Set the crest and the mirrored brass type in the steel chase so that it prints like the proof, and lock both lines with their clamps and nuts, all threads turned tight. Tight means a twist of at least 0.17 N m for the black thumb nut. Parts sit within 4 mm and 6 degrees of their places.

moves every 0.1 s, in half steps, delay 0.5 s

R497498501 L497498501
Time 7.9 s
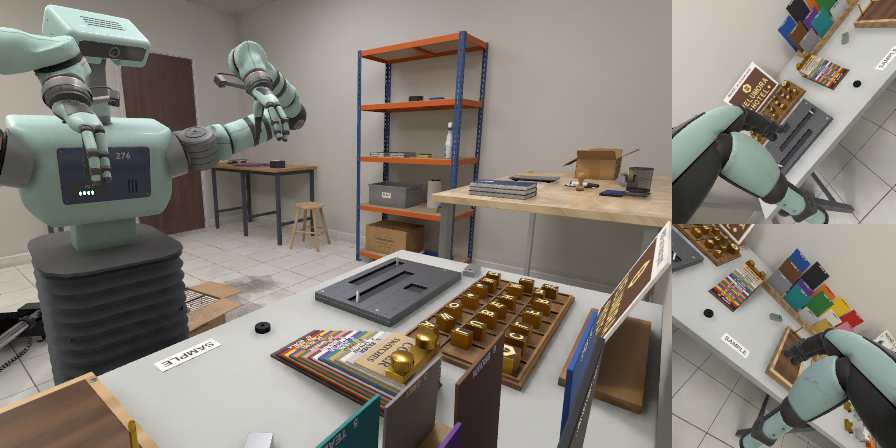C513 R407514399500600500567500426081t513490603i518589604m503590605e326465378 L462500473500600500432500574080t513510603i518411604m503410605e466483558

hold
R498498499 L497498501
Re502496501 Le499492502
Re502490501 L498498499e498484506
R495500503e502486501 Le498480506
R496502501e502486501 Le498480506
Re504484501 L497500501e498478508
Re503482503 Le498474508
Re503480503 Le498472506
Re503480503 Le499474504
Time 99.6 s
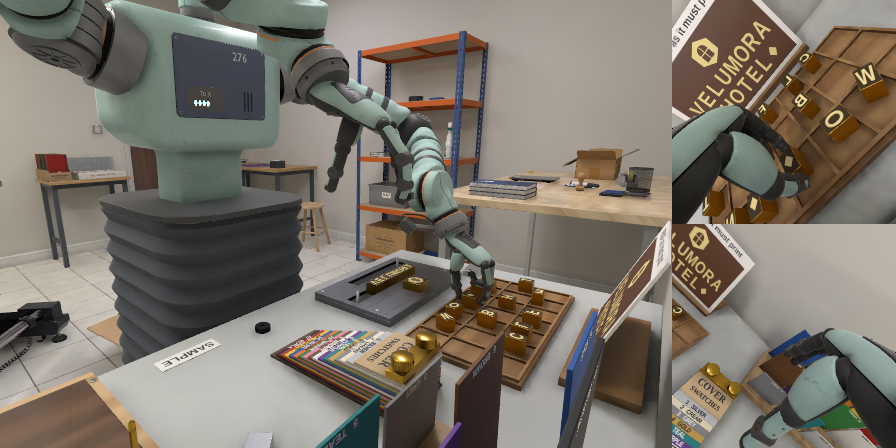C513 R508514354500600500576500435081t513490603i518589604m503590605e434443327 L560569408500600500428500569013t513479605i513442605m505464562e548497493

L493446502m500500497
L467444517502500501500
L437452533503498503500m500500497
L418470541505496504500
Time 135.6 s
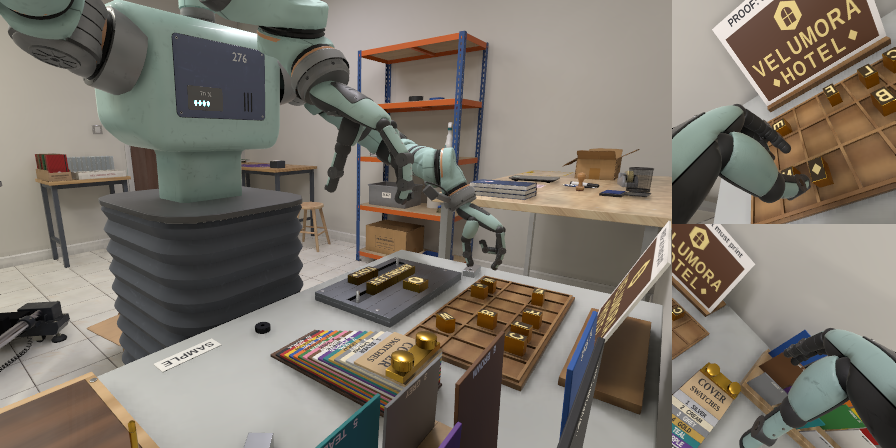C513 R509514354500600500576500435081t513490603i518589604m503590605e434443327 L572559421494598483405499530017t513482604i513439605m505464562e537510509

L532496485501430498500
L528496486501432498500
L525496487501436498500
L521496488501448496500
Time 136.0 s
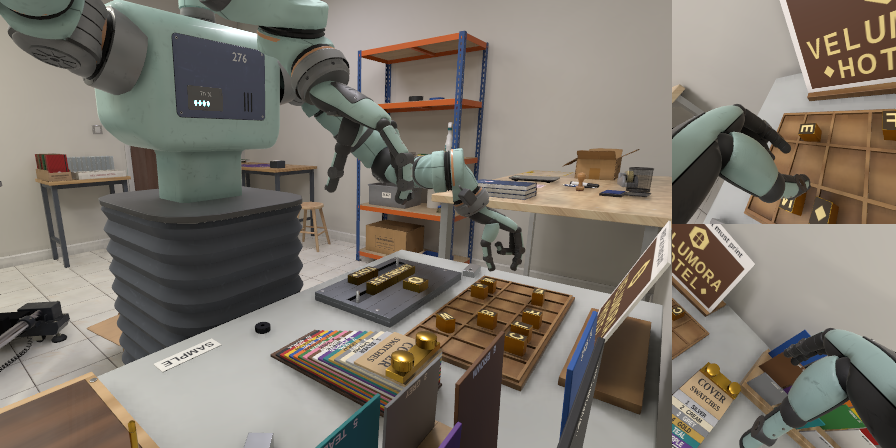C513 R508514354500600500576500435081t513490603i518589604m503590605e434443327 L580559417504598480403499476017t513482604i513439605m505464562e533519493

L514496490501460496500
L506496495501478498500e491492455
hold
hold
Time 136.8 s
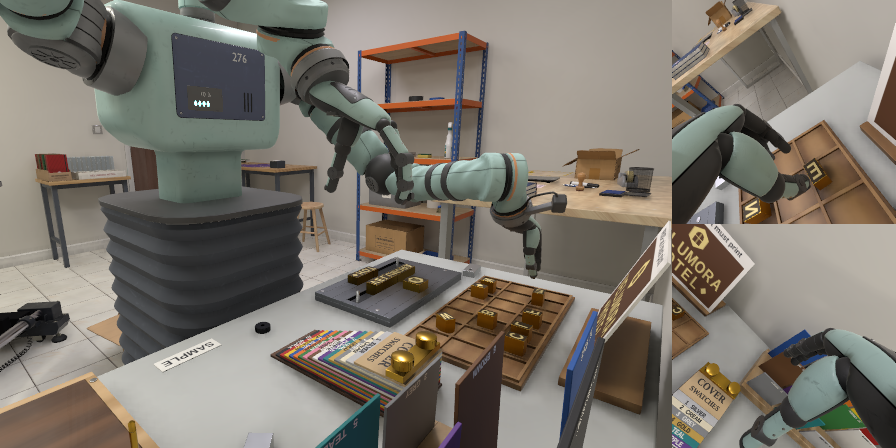C513 R508514354500600500576500435081t513490603i518589604m503590605e434443327 L590559413518597486442500419017t513482604i513439605m505464562e527520463

L506534495500500500500
L503532499
L499524502
L497510501
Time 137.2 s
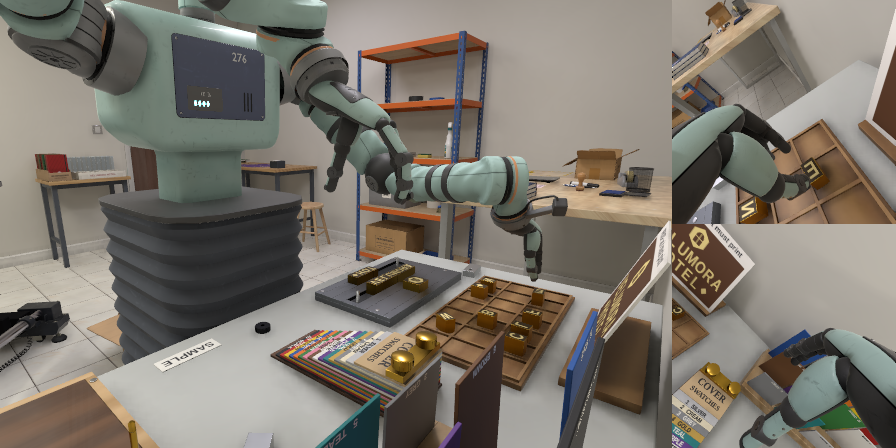C513 R508514354500600500576500435081t513490603i518589604m503590605e434443327 L590561412518597487442500419017t513482604i513439605m505464562e527520462

hold
hold
Lt500498500i500503500
Lt500495500i500505500
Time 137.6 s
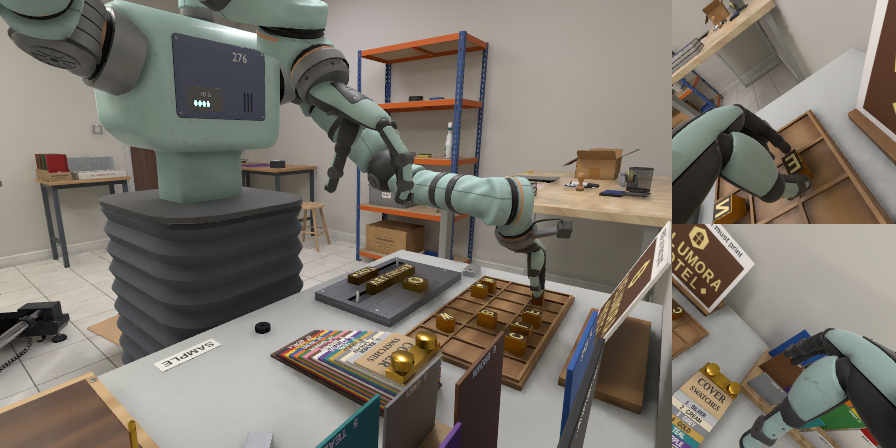C513 R508514354500600500576500435081t513490603i518589604m503590605e434443327 L592569411518597487442500419017t513482604i513439605m505464562e528518460

hold
Lt500498500
Lt500494499i501506499m500500498
Lt501489497i502511497m500500497
L497492501t501488496i502512496
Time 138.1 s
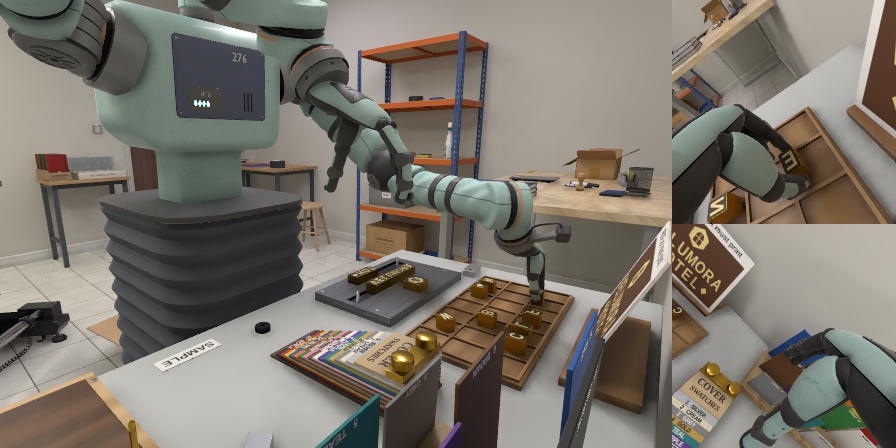C513 R508514354500600500576500435081t513490603i518589604m503590605e434443327 L592570411518597487442500419015t513480604i513441605m505464562e528518460

L497470501t501486496i501514496m500500497
L492448504500504500500i501513496m500500497
L467446517499522502500t501487497e490528551
L439456535497542501500m500500497e482546591
L421472546497554501500e475544614
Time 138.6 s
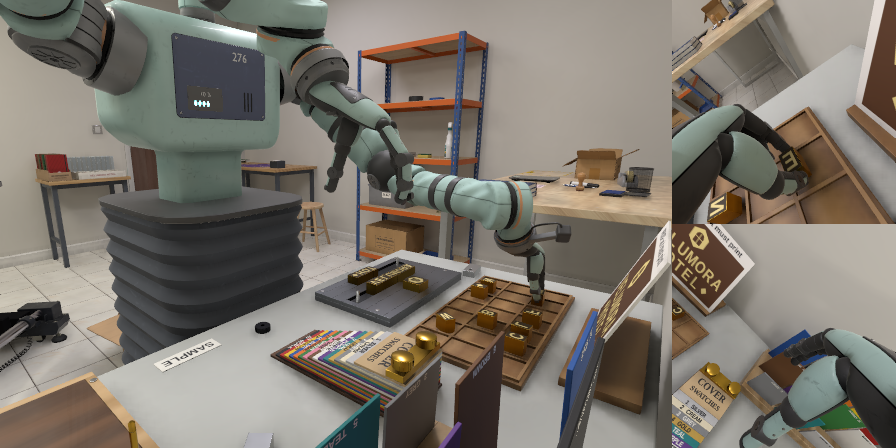C513 R508514354500600500576500435081t513490603i518589604m503590605e434443327 L592570411518597487442500419011t513477604i513444605m505464561e528518460

L411486550499562504500e478528623
L409494549498564506500m500500498e486510626
L410498547498564506500e492494625
L408502545500564506500e497476623
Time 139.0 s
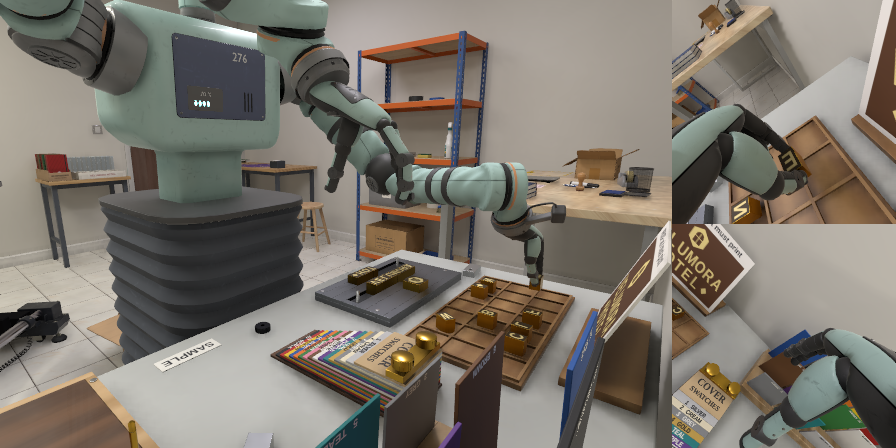C513 R509514354500600500576500435081t513490603i518589604m503590605e434443327 L587560413516597484433499426010t513477604i513444605m505463557e526525472

L408502547500564506500m500499499e499460617
L407502548500564506500e499450611
L408502547500564506500e500442601
L406504546500566506500e502434589
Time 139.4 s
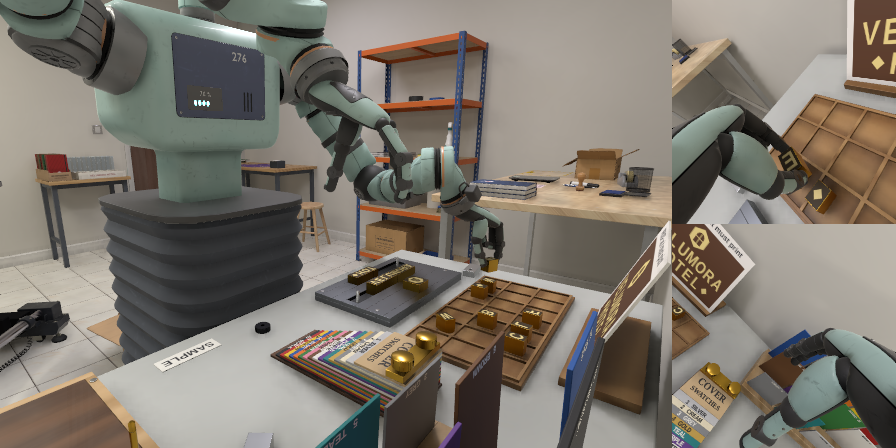C513 R508514354500600500576500435081t513490603i518589604m503590605e434444327 L568557424505597477407497464010t513477604i513444605m505463555e522528499

L408506545503564505500e503430578
L413510542503560505500
L423516537503554505500
L450526526501536504500
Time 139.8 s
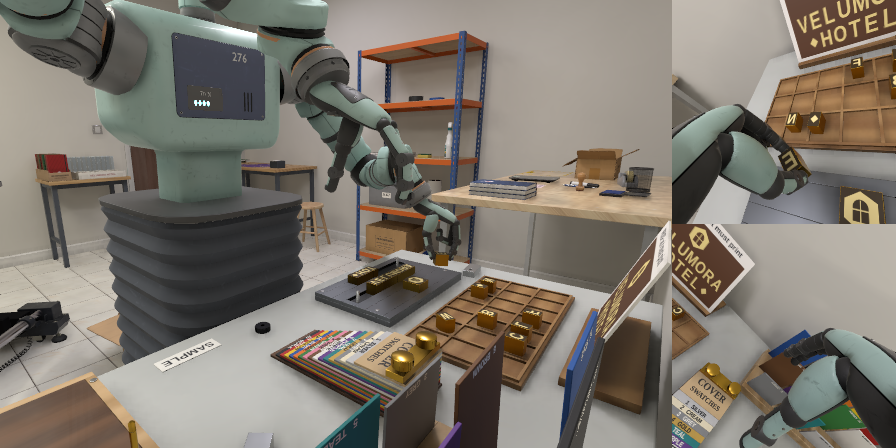C513 R508514354500600500576500435081t513490603i518589604m503590605e434444327 L547558434491597478401494512011t513477604i513444605m505463553e521518524

L475532513501518504500
L490520505
hold
hold
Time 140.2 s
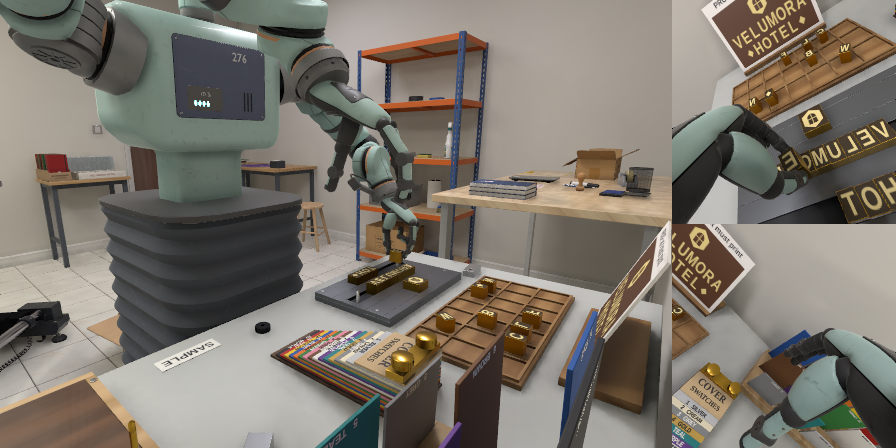C513 R509514354500600500576500435081t513490603i518589604m503590605e434444327 L528560444480597487417490555011t513477604i513444605m505463553e520505538

hold
L496502499
L496508499
L496508499498502499500
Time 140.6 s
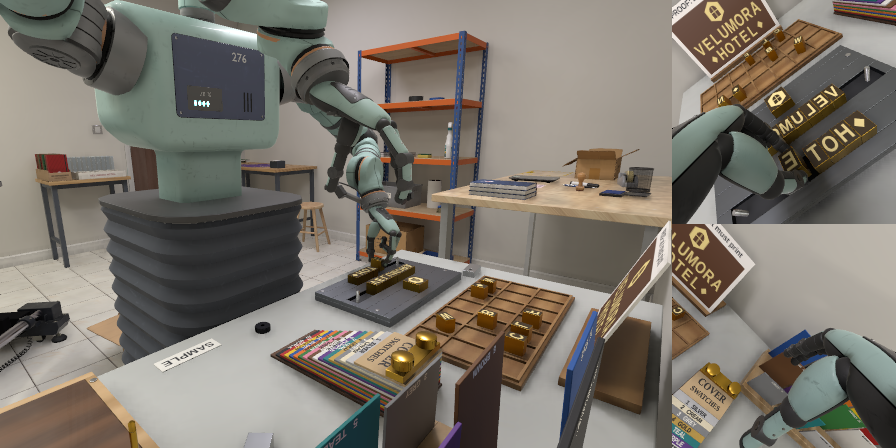C513 R509514354500600500576500435081t513490603i518589604m503590605e434444327 L523565446477597490425489565011t513477604i513444605m505463553e520504539

L498504499
L498502499499500497500
L499500497495500494500
L498500499492500491500
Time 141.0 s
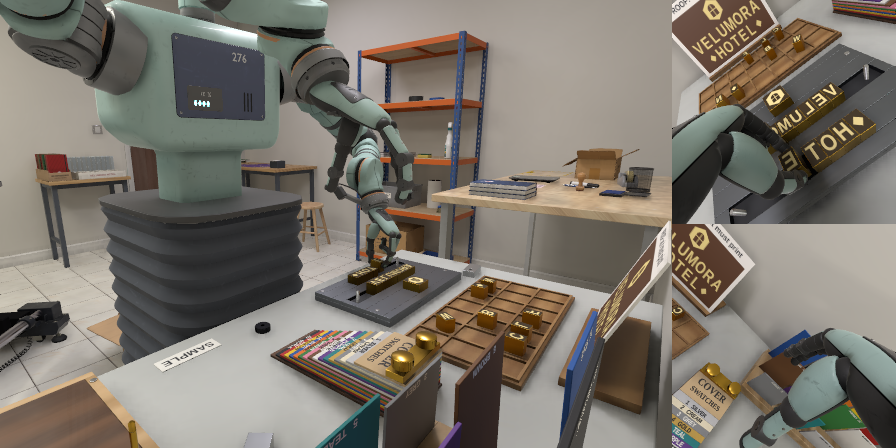C513 R509514354500600500576500435081t513490603i518589604m503590605e434444327 L523567446476597490425488565011t513477604i513444605m505463553e519505539

L496502501491500489500
L494502500492500491500
L492500500495500494500
L494500498
